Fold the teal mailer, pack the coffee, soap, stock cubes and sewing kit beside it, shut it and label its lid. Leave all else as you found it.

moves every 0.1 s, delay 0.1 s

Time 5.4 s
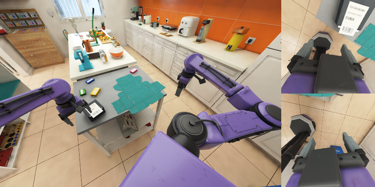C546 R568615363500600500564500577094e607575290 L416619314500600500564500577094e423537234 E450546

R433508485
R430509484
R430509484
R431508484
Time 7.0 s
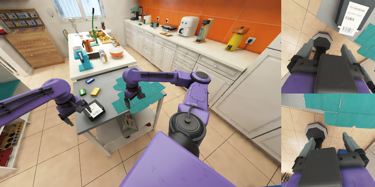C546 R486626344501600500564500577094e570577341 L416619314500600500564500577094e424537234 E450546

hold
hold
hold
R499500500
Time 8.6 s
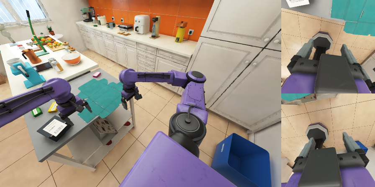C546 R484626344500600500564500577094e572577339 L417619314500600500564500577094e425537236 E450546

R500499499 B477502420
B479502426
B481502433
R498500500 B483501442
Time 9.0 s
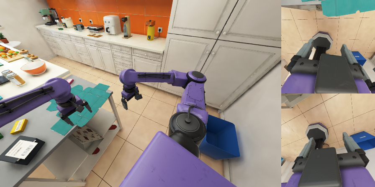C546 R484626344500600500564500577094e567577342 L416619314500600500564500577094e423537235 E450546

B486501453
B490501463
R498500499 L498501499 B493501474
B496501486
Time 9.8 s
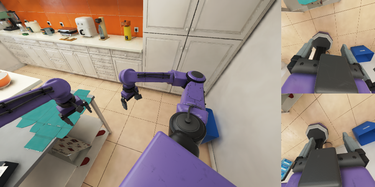C546 R483626344500600500564500577094e566577343 L416619314500600500564500577094e422537235 E450546

B545500498
B554500499
B561500501
L499500500 B567500502
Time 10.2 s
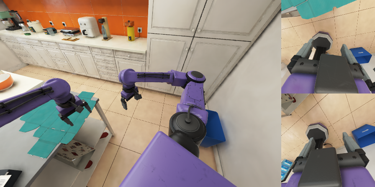C546 R483626344500600500564500577094e566577343 L416619314500600500564500577094e423537235 E450546

B570500504
B573500504
B572500504
B571500504
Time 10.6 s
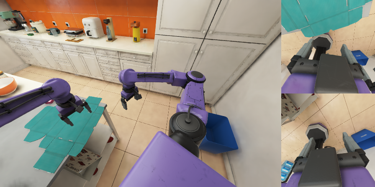C546 R483626344500600500564500577094e564577345 L416619314500600500564500577094e421537237 E450546

B566500505
B561500504
B553500504
B545500503
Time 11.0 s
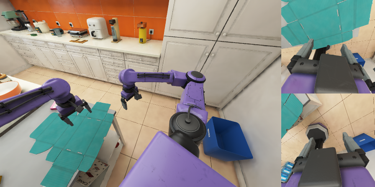C546 R483626344500600500564500577094e567577342 L416619314500600500564500577094e424537234 E450546

B534500502
B523500501
B512500501
hold
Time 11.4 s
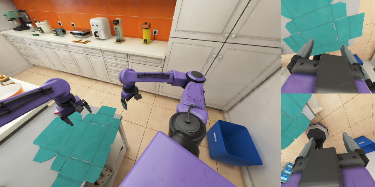C546 R484626344500600500564500577094e568577342 L417619314500600500564500577094e424537234 E450546

hold
hold
hold
hold
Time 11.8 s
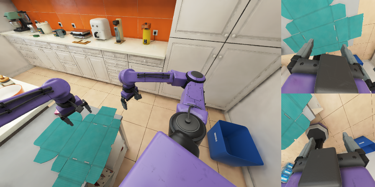C546 R483626344500600500564500577094e566577343 L416619314500600500564500577094e423537235 E450546

hold
hold
hold
E504500
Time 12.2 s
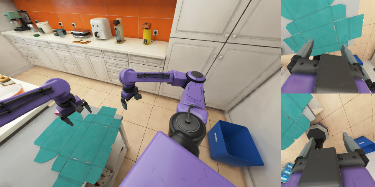C546 R483626344500600500564500577094e567577342 L416619314500600500564500577094e424537234 E450546

E522501
E553503
E588505
E617506
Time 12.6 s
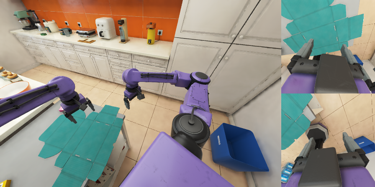C546 R491626345500600500569500572094e575577338 L422619319500600500569500572094e424537240 E454546

E633507
E632507
E614506
E582505
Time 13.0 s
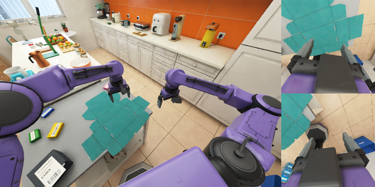C548 R548625335500600500595500531094e618576289 L476618345500600500595500531094e439536274 E482548

hold
hold
hold
hold
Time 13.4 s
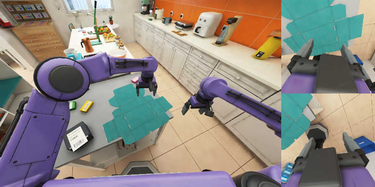C549 R576625317500600500600500504094e631576254 L509618347500600500600500503094e455536289 E498549

hold
hold
hold
R485508515500496500460 L482510495500496500460
R470517530500492501460 L465521490500492500460
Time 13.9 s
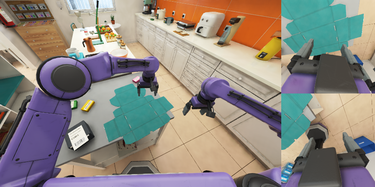C549 R577625317500600500600500503092e631576253 L510618347500600500600500503094e455536290 E498549

R457525544500489501460 L448530486500489499460
R450528550500488501460 L441534484500488499460
R449529552500488500463e462521562 L439535483500488499460
R449529551500487501500e457524558 L440535482500487499485
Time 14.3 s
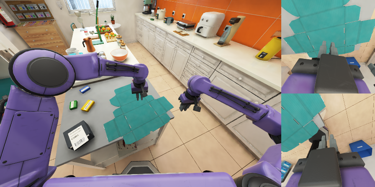C549 R565632329499600499599501513000e626580267 L496626343501600501599499514001e448532288 E498549

R450529551501487501500 L441535481500487500500e468493497
R449529551501487501500 L441535482500487500500
R449529552501487501500 L441535482500487500500
R448529552501487501500 L440535483500487499500
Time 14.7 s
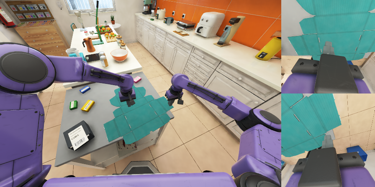C549 R550641345498600498596502527000e612587285 L477638338501600501596499527000e437529287 E498549

R449529552501487501500e437518537 L440535483500487499500
R450529551501487501500e432517533 L440535482500487499500
R450528552501487501500e425516528 L441535482500488500500
R452528549501488501500 L444534483500488500500
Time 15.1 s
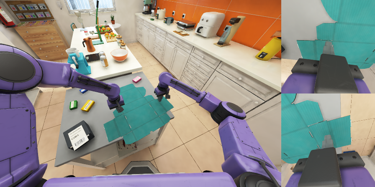C549 R534650361498600498592503539000e593592297 L459648333502600501592497540000e430529286 E498549

R464525536501491501500 L458529487
R478522520 L476524492500495500500
R492518508 L491519496
R499516503 L499515499
